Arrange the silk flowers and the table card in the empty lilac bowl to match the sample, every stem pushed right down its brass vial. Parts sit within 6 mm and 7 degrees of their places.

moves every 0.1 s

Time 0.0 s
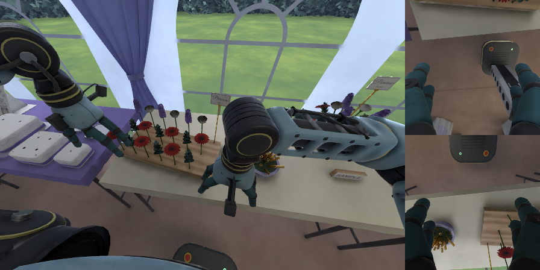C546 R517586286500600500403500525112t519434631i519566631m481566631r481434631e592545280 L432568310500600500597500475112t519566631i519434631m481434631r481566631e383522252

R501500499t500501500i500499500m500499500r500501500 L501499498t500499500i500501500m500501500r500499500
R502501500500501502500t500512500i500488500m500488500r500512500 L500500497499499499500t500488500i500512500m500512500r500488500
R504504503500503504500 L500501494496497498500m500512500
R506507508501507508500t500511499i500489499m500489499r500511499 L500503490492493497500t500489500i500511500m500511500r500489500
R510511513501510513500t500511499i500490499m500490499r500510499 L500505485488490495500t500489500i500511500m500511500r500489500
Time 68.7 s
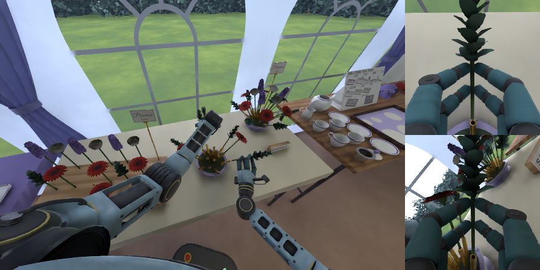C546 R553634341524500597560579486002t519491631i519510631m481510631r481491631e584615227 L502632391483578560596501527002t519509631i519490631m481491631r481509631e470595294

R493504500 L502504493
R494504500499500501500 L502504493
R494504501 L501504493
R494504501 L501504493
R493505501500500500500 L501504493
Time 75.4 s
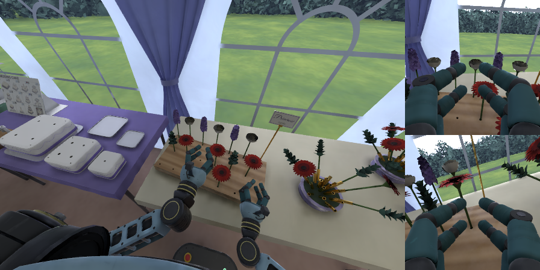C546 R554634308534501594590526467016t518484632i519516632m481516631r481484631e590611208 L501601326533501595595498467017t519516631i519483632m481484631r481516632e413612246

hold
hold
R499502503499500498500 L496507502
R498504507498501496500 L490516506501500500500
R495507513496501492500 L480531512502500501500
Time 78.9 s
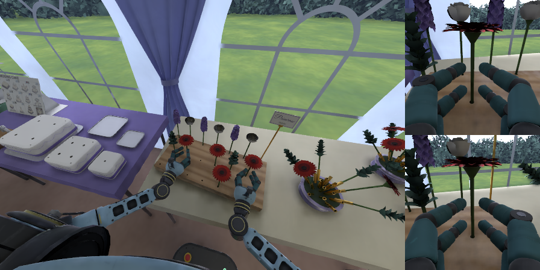C546 R554641325538502592592503462016t518484632i519516632m481516631r481484631e581616219 L478640356538502592592503462017t519516631i519483632m481484631r481516632e405606260

R506500513 L506499514
R504500509 L504500509
R503499505 L503499505
hold
hold
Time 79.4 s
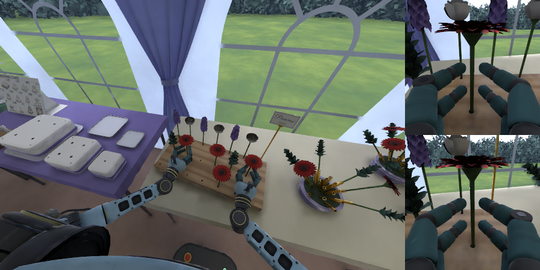C546 R555641329538503592592503462016t518484632i519516632m481516631r481484631e581616222 L480640360538502592592503462017t519516631i519483632m481484631r481516632e408607263

hold
hold
Rt500506500i500494500m500495500r500506500 Lt499494500i500506500m500504501r500494500
hold
Rt500506499i500494499m500495500r500506499 Lt500494499i500506499m500505500r500494499
Rt500506499i500494499m500495500r500506499 Lt500494500i500506500m500506500r500493500
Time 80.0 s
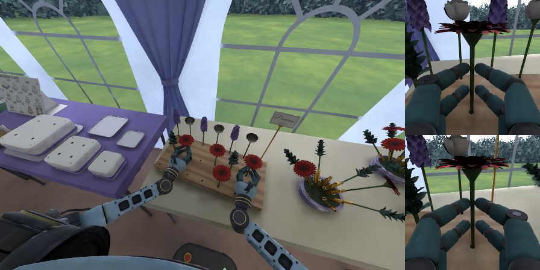C546 R555641329538503592592503462005t518490631i519511631m481511631r481489631e581616222 L480640360538502592592503462005t519510631i519489631m481489631r481511631e408607263

Rt500502500i500494500m500495500r500506500 Lt500495500i500506500m500506500r500494500
Ri500499500m500498500r500501500 Lt500501500i500501500m500501500r500494500
Rt500504498i500495497m500495498r500504498 Lt500497498i500506497m500506497r500495497
Rr500505497
hold
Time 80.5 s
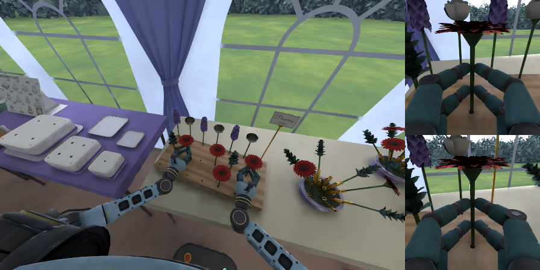C546 R555641329538503592592503462002t518491631i519510631m481510631r481491631e581616222 L480640360538502592592503462002t519509631i519490631m481490631r481509632e408607263

Ri500495498
Rr500504498
hold
hold
R500496499 L500496499
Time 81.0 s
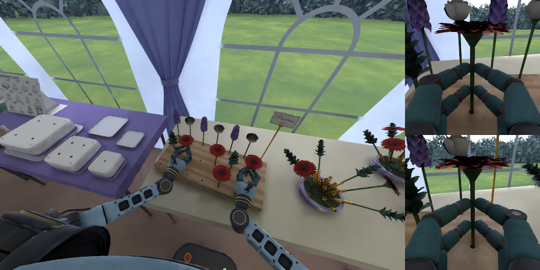C546 R555641329538503592592503462002t518491631i519510631m481510631r481491631e581616222 L480640360538502592592503462002t518509631i519491631m481490631r481509631e408607263

R500491499 L500491499
R501483499e506498500 L500483499
R501476499500500500500e508497500 L501476499
R501472499 L501472499
R500471499 L501470499
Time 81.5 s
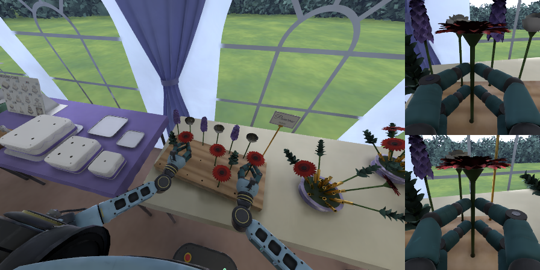C546 R555633329538503592592503462002t518492631i519510631m481510631r481491631e583616221 L480633361538503592592503462002t518509631i519491631m481491631r481509631e406606262

R500472499 L501472499
R500474499 L501475497500500500500
R501472499502500500500 L502479488500499501500
R503467497503500501500 L504483475500498502500
R506455494505500503500 L506488456500497503500
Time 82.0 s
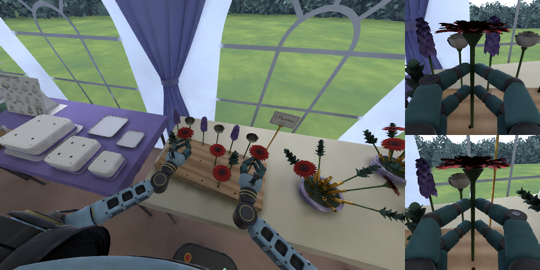C546 R556622329538502592592504462002t518492631i519510631m481510631r481491631e584615220 L481625356537503593593504463002t518509631i519491631m481491631r481509631e402604260

R509444490507501504500e513495495 L508492440
R512436487508501505500e515494495 L508494429501498502500
R513434485508501505500e515493496 L508496425501498501500e489493467
R514434484508501505500e512494497 L507498423501498501500e491492467
R512437485509502504500e509495499 L506498423502498500500
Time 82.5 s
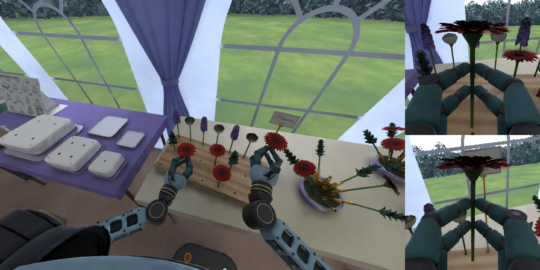C546 R560597324539496592591514462002t518492631i519510631m481510631r481491631e590613218 L483623329534504594594506466002t519509631i519491631m481491631r481509631e398601248

R510449487508502503500e506497501 L505499423
R507462490506501502500 L505499423
R504478494504501501500 L504500422502500499500
L502500422503501498500
R501496498 L501501424
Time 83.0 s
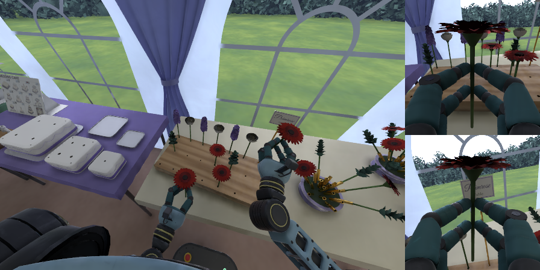C546 R563585321541491591590518461002t518492631i519510631m481510631r481491631e591612219 L484623299533502594594507467002t519509631i519491631m481491631r481509631e395597236

L499501428503502497500
R500499499 L499501441
L499500456
L500500474
L500500487501501499500
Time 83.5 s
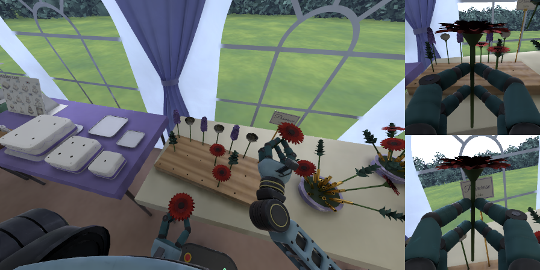C545 R563584321541491591590519461002t518492631i519510631m481510631r481491631e591612219 L484623280535500594594505465002t518509631i519491631m481491631r481509631e395594229

Rt500502499m500495497
hold
hold
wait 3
L500501500
hold
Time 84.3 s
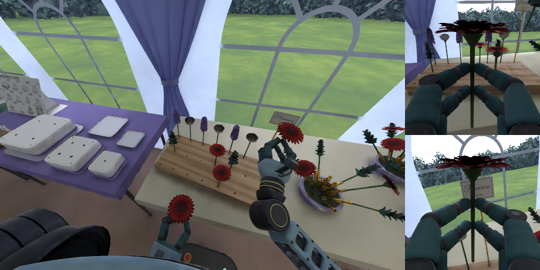C546 R563584321541491591590519461003t518491631i519510631m481510630r481491631e591612219 L484623279535499594593505465002t518509631i519491631m481491631r481509631e395594229

hold
hold
hold
B502496500
B504489500
B507480500
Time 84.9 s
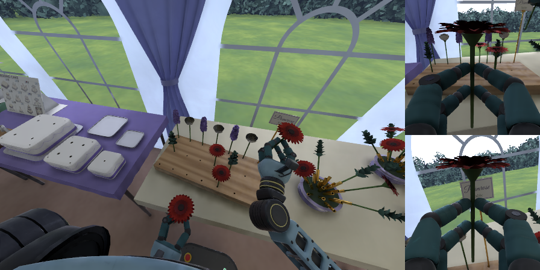C545 R563584321541490591590518461003t518491631i519510631m481510630r481491631e593612219 L484624279535499594593505465002t518509631i519491631m481491631r481509631e396594229

B511473500
B514465500
B516458500
B518452501
B521447501
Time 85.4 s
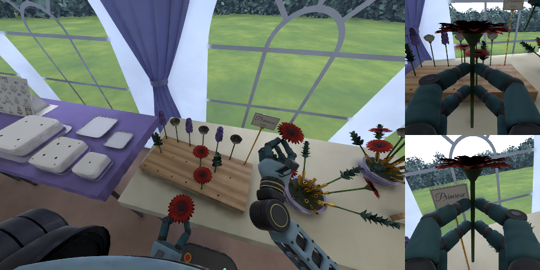C546 R563584321541491591590518461003t518491631i519510631m481510630r481491631e592612219 L484624279535499594593505465002t518509631i519491631m481491631r481509631e395594229

B523443500
Lm500504499 B524439500
B525436501
B526434501
B526433500
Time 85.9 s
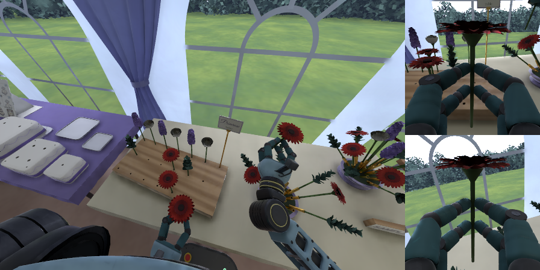C546 R563584321541491591590518461003t518491631i519510631m481510630r481491631e591612219 L484624279535499594593505465002t518509631i519490631m481490631r481509631e395594229

B526434500
B526435501
B525437501
B523440500
B521444500
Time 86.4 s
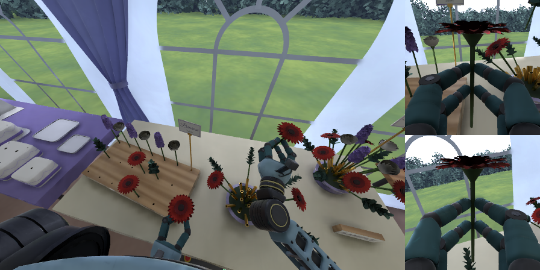C546 R563585321541491591590519461003t518491631i519510631m481510630r481491631e591612219 L484624279535499594593505465002t518509631i519490631m481490632r481509631e394594228

B520449500
B518455500
B515461500
B512468501
B510476501
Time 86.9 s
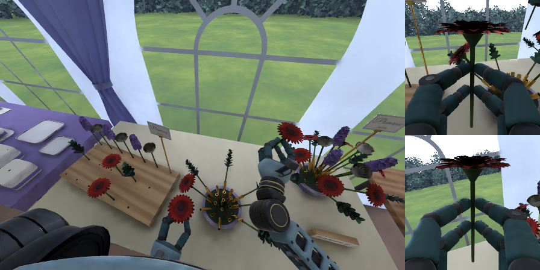C546 R562585321541491591590519461003t518491631i519510631m481510630r481491631e590612219 L484624279535499594593505465002t518509631i519491631m481490632r481509631e394594228

B507484500
B503491500
hold
hold
hold
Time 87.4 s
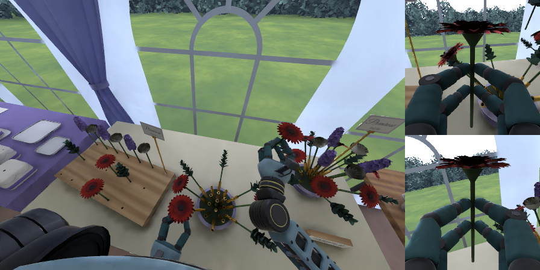C546 R563584321541491591590519461003t518491631i519510631m481510630r481491631e591612219 L484624279535499594593505465002t518509631i519490631m481490632r481509631e395594229

hold
hold
hold
hold
hold
Ri500494498m500496499r500503499 L504492502500501497500
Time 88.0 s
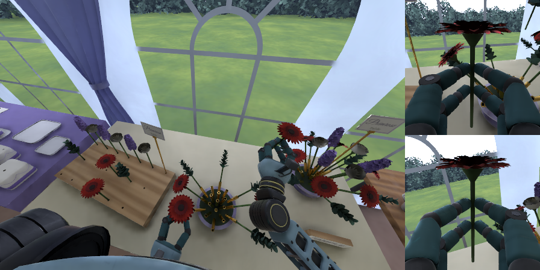C546 R563584321541491591590519461003t518491631i519510631m481510630r481491631e591612219 L484624279535499594593505465002t518509631i519491631m481490632r481509631e395594229

L509483507499502494500
L521472516497504489500
L532465525496505484500
L541465535494506481500
L546470542492506481500
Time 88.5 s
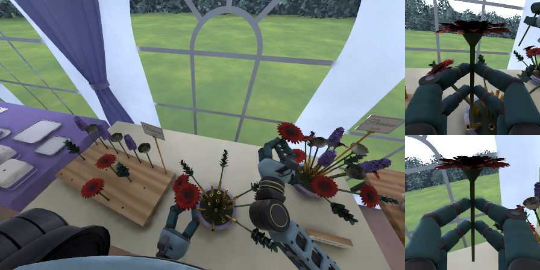C546 R563584321541491591590519461002t518491631i519509631m481510631r481491631e591612219 L493614286539497592591489461002t518509631i519490631m481490632r481509631e397597230

L547479550488504484500
L544487555485501488500e549536501
L537496557482498493500e555535502
L528502557479495498500e558532506
L518507552478493503500
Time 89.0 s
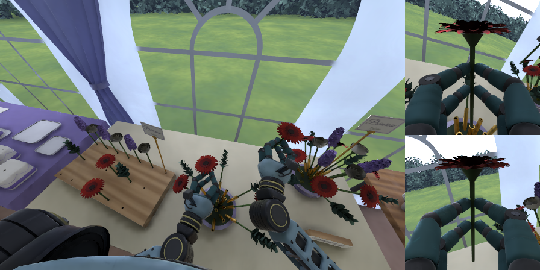C546 R563585321541491591590519461002t518491631i519509631m481510631r481491631e591612219 L508610308538510592589468466002t518509631i519490631m481490632r481509631e416611230

L510511545478491506500m500505498r500496499
L503514537478490509500
L497515531479489511500
L493515525480489512500
L491515520482489512500
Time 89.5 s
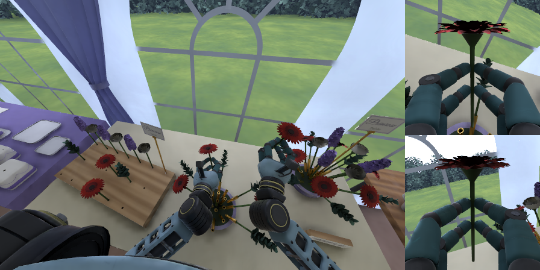C546 R563585321541491591590519461002t518491631i519509631m481510631r481491631e591612219 L509616323522539589595472488002t518509631i519490631m481491631r481509632e436618235

L492512514486491510500
L493508508489493507500
L495504503
L497502501497498502500
L498500500499499501500
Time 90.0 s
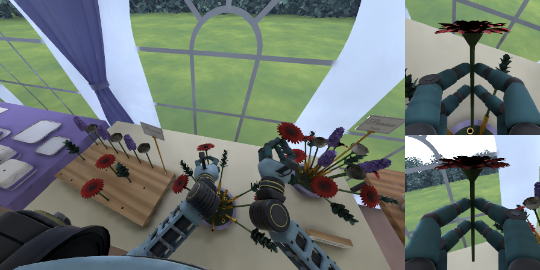C546 R563585321541491591590519461002t518491631i519509631m481510631r481491631e591612219 L507620327510553584598481500002t518509631i519490631m481491631r481509632e444619238

hold
hold
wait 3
L498499499
hold
L498499499
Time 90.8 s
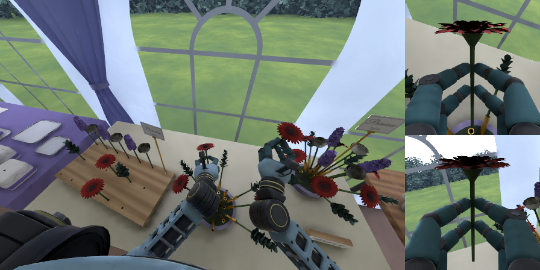C546 R563585321541491591590519461002t518491631i519509631m481510631r481491631e591612219 L506620327510553584598481501002t519509631i519490631m481491631r481509632e445619238

hold
hold
L499502497501500501500
L500504496r500495498
L500506495
L500506495
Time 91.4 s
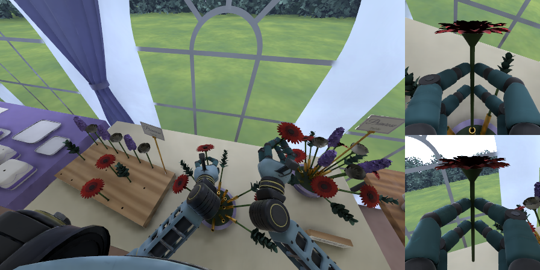C546 R563585321541491591590519461002t518491631i519509631m481510631r481491631e591612219 L506621326509553584598482501002t518509631i519490631m481491631r481509631e444619237

L500506495
L500505495
L501506495
L501506494
L501508493
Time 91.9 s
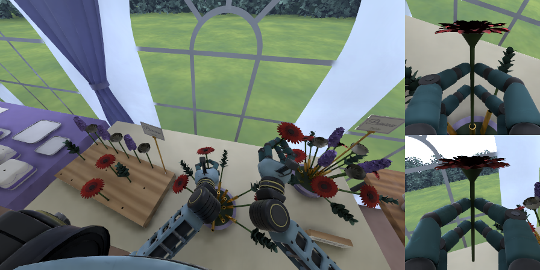C546 R563585321541491591590519461002t518491631i519509631m481510631r481491631e591612219 L507623325509553584598482501002t519509631i519490631m481491631r481509631e443619236

L501510492
L502512490
L502514489
L502514489
L502514490
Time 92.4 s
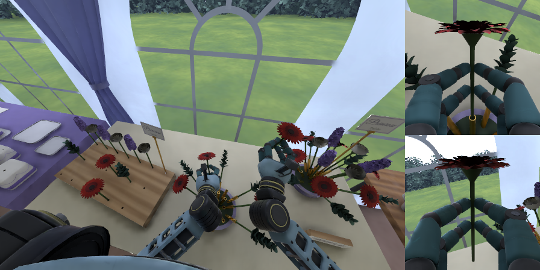C546 R563585321541491591590519461002t518491631i519509631m481510631r481491631e591612219 L508628321509553584598482501002t518509631i519490631m481491631r481509631e441618234

L502512491
L502510492
L501507494
hold
hold
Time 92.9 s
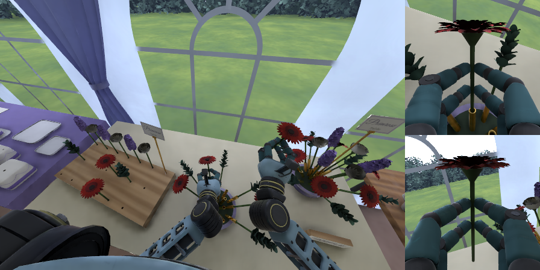C546 R563585321541491591590519461002t518491631i519509631m481510631r481491631e591612219 L508632319509553585598482501002t519509631i519490631m481491631r481509631e440618232

hold
L499500498t500497499i500504499m500503499r500496499
L499499496t500499500i500501500m500501500r500499500
L499497493t500501500i500499500m500499500r500501500
R499500499 L498494489t500503500i500497500m500497500r500503500
R496504499498500501500 L497489480503500501500t500505500i500495500m500495500r500505500
R492510499495499503500 L495486469507500502500t500506499i500494499m500494499r500506499
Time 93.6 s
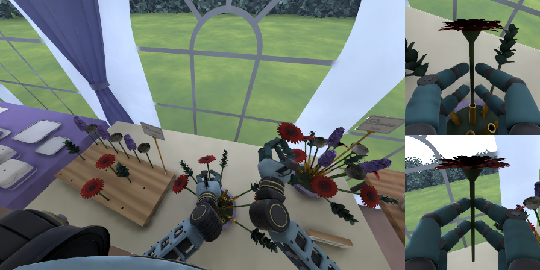C546 R562585321541491591590519461002t518491631i519509631m481510631r481491631e591612219 L508630316509553585598482501008t519512631i519487632m481488632r481512632e439617230

R485519499490499505500 L489487456513499504500t500504500i500496500m500496500
R479526500485499507500 L482492446518498505500e463486479
R475530500482499508500 L472500444519498506500r500501500e454483483
R472532501481499509500 L464508449519498505500e450482490
R470533501480499509500 L453517460517498505500e448480498
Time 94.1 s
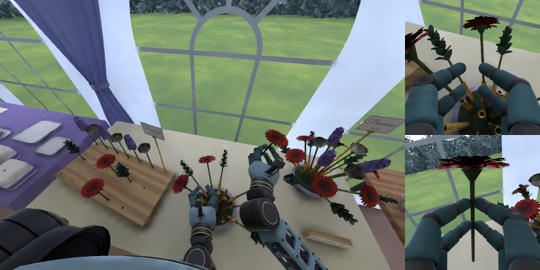C545 R555595322540512591589519459002t518491631i519509631m481510631r481491631e583615221 L500628298504535594599489499016t519516631i519484632m481484632r481516631e425612223

R470534501480499510500 L445523473515498505500
R470536500480499510500 L438526489513498504500
R470537498480498510500 L434525504511498504500
R473539495481498509500 L434521519509497503500
R477538493482498508500 L435516531507497503500
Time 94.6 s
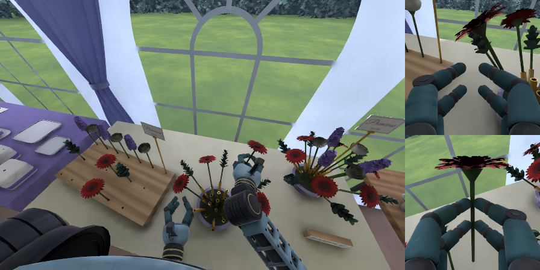C546 R544610322535540585587519455002t518491631i519509631m481510631r481491631e571619223 L477637293501518598600494500016t519516631i519483632m481484632r481516631e405603227

R483531492486499506500 L439509541505497503500
R489522493490499505500 L443501548504497503500e467478532
R495513495 L449493552504497503500
L455487551503497502500
L466485543503497502500
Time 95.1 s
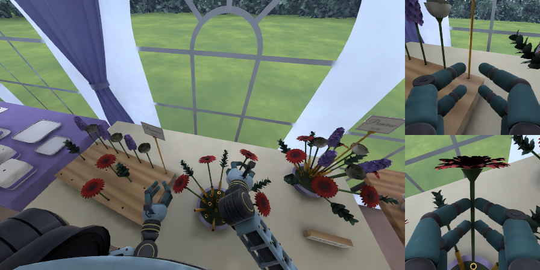C546 R539619319531553579587518453002t518491631i519509631m481510631r481491631e567619222 L456637311498512599600497502016t519516631i519483632m481484632r481516631e392594239

L476487532
L487491519501498501500
L494494509
hold
hold
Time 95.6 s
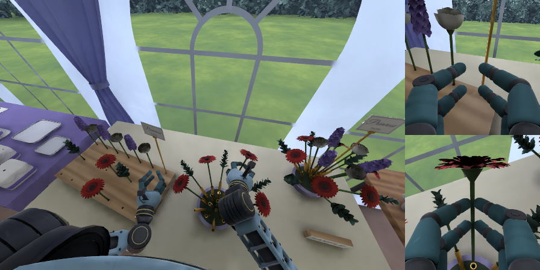C546 R539620319531554579586518453002t518491631i519509631m481510631r481491631e567619222 L449634319496511599600498504016t519516631i519483632m481484632r481516631e389591243

hold
hold
hold
hold
L502500499
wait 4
R499502498
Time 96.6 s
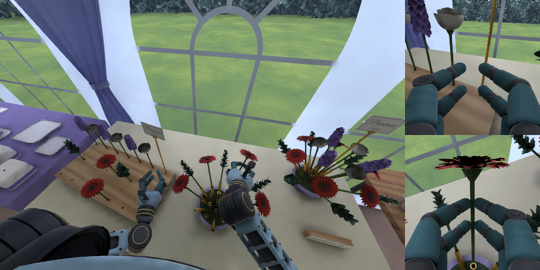C546 R539620319531554579586518453002t518491631i519509631m481510631r481491631e567619222 L450634320495511599600499505016t519516631i519483632m481484632r481516631e389591243

R499504496
R498506495
R498506495
R498506496e503500499
R498506496
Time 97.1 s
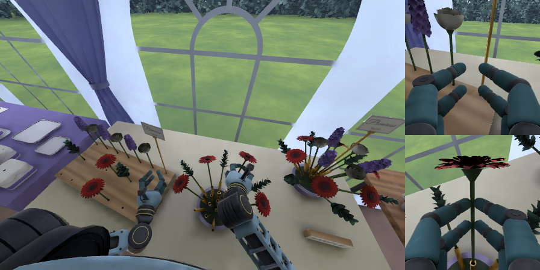C546 R538622318531554579586518453002t518491631i519509631m481510631r481491631e568619220 L450634320495511599600499505016t519516631i519483632m481484632r481516631e389591243

R498506496
R497506496
R496508495
R495510494
R495512492
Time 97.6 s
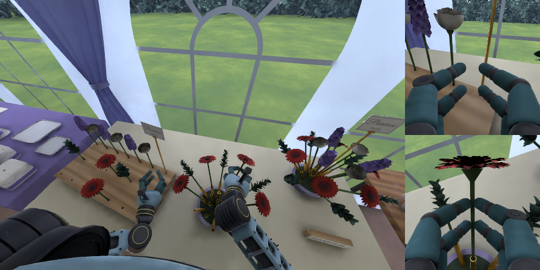C546 R537625316531554579586518453002t518491631i519509631m481510631r481491631e568619219 L450634320495511599600499505016t519516631i519483632m481484632r481516631e389591243

R494514492
R494514491
R494514492
R495513493
R495511494
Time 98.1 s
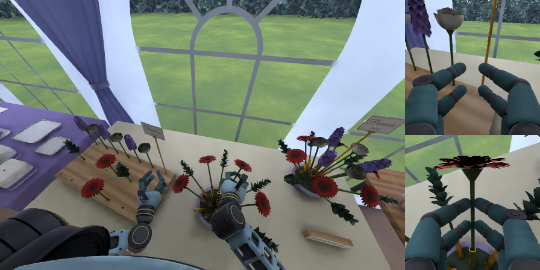C546 R534630314531553579586518453002t518491631i519509631m481510631r481491631e568619216 L450634320495511599600499505016t519516631i519483632m481484632r481516631e389591243

hold
hold
R500501498
hold
hold
R500500498t500501500i500497499m500498499r500502500
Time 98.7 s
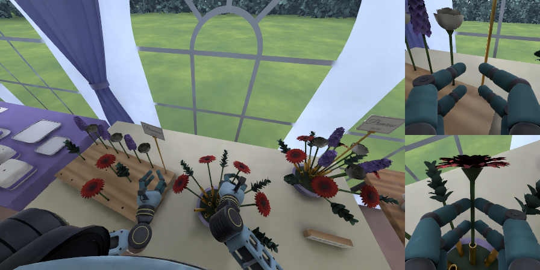C546 R533632313531553579586518453002t518491631i519510631m481510631r481491631e568619216 L450634320495511599600499505016t519516631i519483632m481484632r481516631e389591243

R499500497t499500500i500499500m500501500r500501500
R498498495t500498500i500502500m500502500r500498500
R498495492t500496500i500504500m500504500r500496500
R496490486t501494500i500506500m500505500r500494500
R495483482502501498500
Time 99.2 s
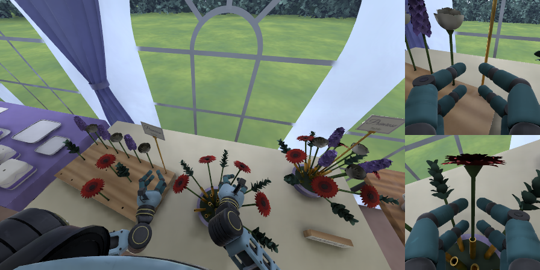C546 R532630310531554579587518453012t518486631i519514631m481514631r481486631e568619214 L450634320495511599600499505016t519516631i519483632m481484632r481516631e389591243

R496470483504502495500
R499458487506502493500e495500503
R504449496507501491500e496501511
R509446505508499492500e499501516
R514448514509498492500e503501520
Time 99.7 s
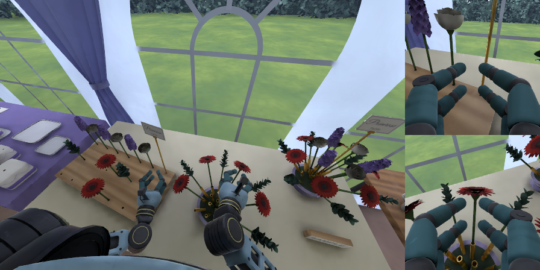C546 R533613308536544582588514454016t519484631i519516631m481516631r481484631e566619216 L450634320495511599600499505016t519516631i519483632m481484632r481516631e389591243

R518451521510496494500e509500522
R522456530512493495500
R525463538514491496500
R527476545516488496500
R527487547516487497500
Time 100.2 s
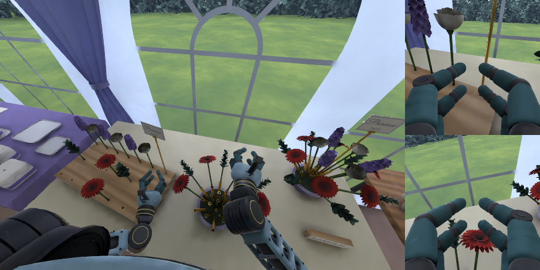C546 R541598322529527592593514466016t519484631i519516631m481516631r481484631e573618224 L450634320496511599600499505016t519516631i519483632m481484632r481516631e389591243

R523497540513488498500
R517502530510490499500
R510503517
hold
hold
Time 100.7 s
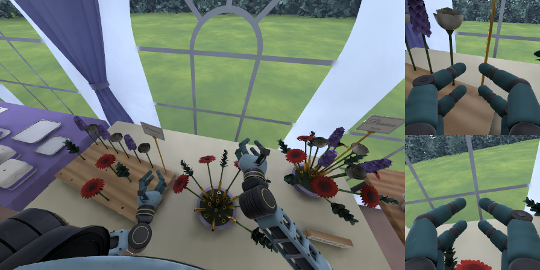C546 R546598331520516597596516478016t519484631i519516631m481516631r481484631e584615225 L450634320496511599600499505016t519516631i519483632m481484632r481516631e389591243

hold
hold
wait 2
L495502504502499501500
L488506510503497502500
L477511519505495503500
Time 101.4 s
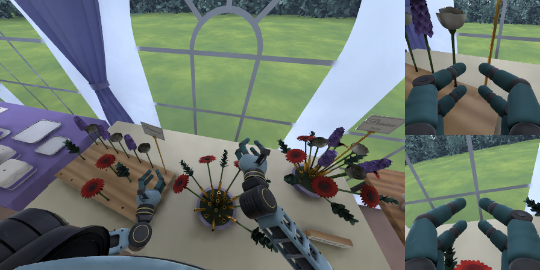C546 R546598332520516597596516478016t519484631i519516631m481516631r481484631e584615225 L447635322494509599600500506016t519516631i519483632m481484632r481516631e389591243

L470515526507494504500
L471514525507495504500
L477511519505496503500
L486506511503497502500
hold
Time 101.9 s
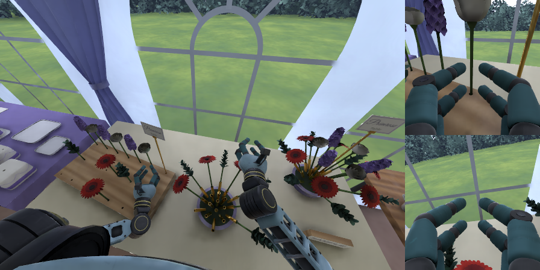C546 R546598332520516597596516478016t519484631i519516631m481516631r481484631e584615225 L438640330488501599599503512016t519516631i519483632m481484632r481516631e391594245

hold
L500500499
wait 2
L500500505
L499500511
L498500518499500500500
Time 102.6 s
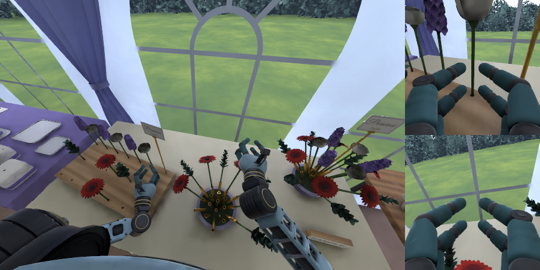C546 R546598332520516597596516478016t519484631i519516631m481516631r481484631e584615225 L437640331487500599599503513016t519516631i519483632m481484632r481516631e392594246

L498500521
L498500521
L498500519
L498499515
L499499510
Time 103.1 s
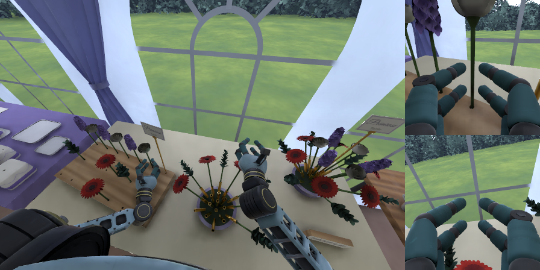C546 R546598332520516597596516478016t519484631i519516631m481516631r481484631e584615225 L437640339487501599599504513016t519516631i519483632m481484632r481516631e393596248

hold
L500500502
hold
hold
hold
Lt500495500i500507500m500506500r500495500
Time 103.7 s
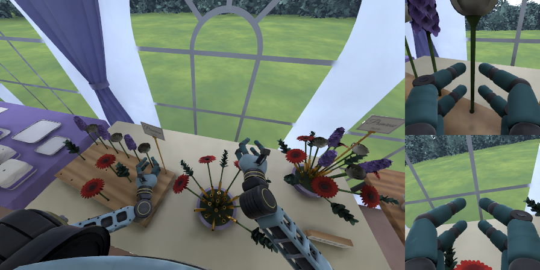C546 R546598332520516597596516478016t519484631i519516631m481516631r481484631e584615225 L436640341487501599599504513016t519516631i519483632m481484632r481516631e393596249

hold
Lt500495500i500507500m500506500r500495500
Lt500495500i500507499m500506499r500495500
Lt500495500i500506499m500506499r500495500
Lt500499500i500502499m500501500r500495500
